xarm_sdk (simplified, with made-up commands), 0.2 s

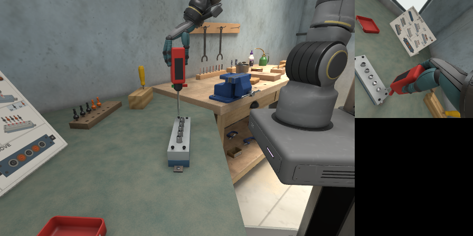R 417 -69 1112, 0 0 -100, 96 27 0, 37, tips 15 17 108, 21 67 108, 2 67 111. Base. Camera 360 509 1167, 11 -91 -39, -99 -10 -4
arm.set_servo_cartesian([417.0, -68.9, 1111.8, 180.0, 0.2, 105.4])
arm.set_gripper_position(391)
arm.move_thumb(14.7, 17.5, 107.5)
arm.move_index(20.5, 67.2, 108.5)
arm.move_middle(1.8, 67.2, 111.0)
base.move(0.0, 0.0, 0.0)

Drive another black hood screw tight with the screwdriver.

arm.set_servo_cartesian([417.4, -79.1, 1110.7, 180.0, 0.2, 105.4])
arm.set_gripper_position(229)
arm.move_thumb(18.0, 43.2, 102.3)
arm.move_index(19.6, 56.5, 108.0)
arm.move_middle(1.7, 56.0, 108.9)
